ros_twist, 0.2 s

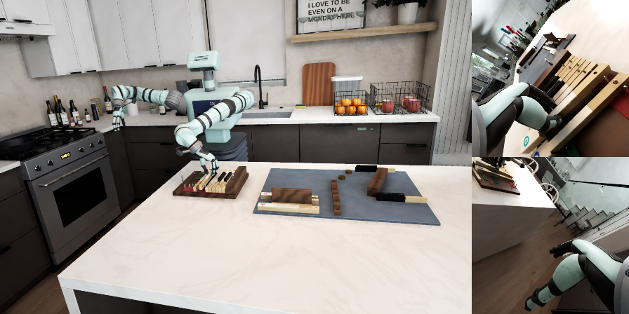R 408 -392 1121, 0 0 -100, 97 25 0, 81, tips 13 -10 103, 20 89 104, 5 90 105. L 626 196 966, -5 3 -100, 3 -100 -3, 8, tips 13 -28 104, 19 -48 106, 5 -49 106. Base. Camera 1748 680 1450, -90 -29 -33, -28 96 -8

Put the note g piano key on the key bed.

right_twist: {linear: {x: 0.000, y: 0.000, z: 0.000}, angular: {x: 0.00, y: 0.00, z: 0.00}}
right_gripper: {position: 0.081}
right_thumb: {thumb_x: 0.000, thumb_y: 0.000, thumb_z: 0.000}
right_index: {index_x: 0.000, index_y: 0.000, index_z: 0.000}
right_middle: {middle_x: 0.000, middle_y: 0.000, middle_z: 0.000}
left_twist: {linear: {x: 0.001, y: -0.005, z: 0.015}, angular: {x: 0.00, y: -0.17, z: 0.07}}
left_gripper: {position: 0.000}
left_thumb: {thumb_x: -0.005, thumb_y: 0.000, thumb_z: 0.003}
left_index: {index_x: 0.000, index_y: 0.000, index_z: 0.000}
left_middle: {middle_x: 0.000, middle_y: 0.000, middle_z: 0.000}
cmd_vel: {linear: {x: 0.000, y: 0.000}, angular: {z: 0.00}}
